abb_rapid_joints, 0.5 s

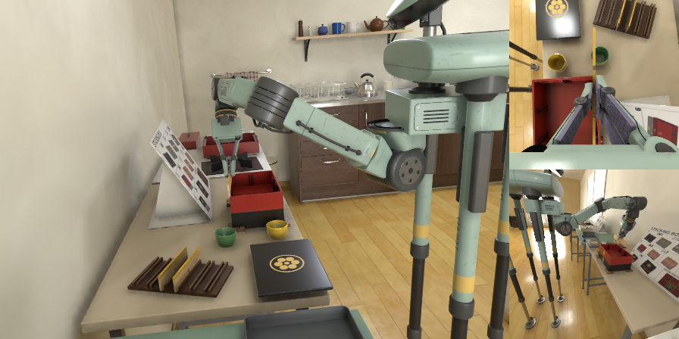R joints -26 121 87 98 -114 -115 16, 650 -115 969, -3 46 -89, 100 6 -1, 3. Torso joints 575. Base. Camera 506 981 1290, 6 -96 -28, -100 -5 -7
MoveAbsJ [-26.2,120.6,87.1,97.9,-113.7,-115.3,16.0], vmax, fine, tool0;
g_MoveTo 3.1;
Set_torso [574.9];
Set_base [0.0,0.0,0.0];

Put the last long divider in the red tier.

MoveAbsJ [-15.1,120.9,89.0,97.6,-121.3,-114.0,0.4], vmax, fine, tool0;
g_MoveTo 0.0;
Set_base [-0.1,-0.1,0.0];
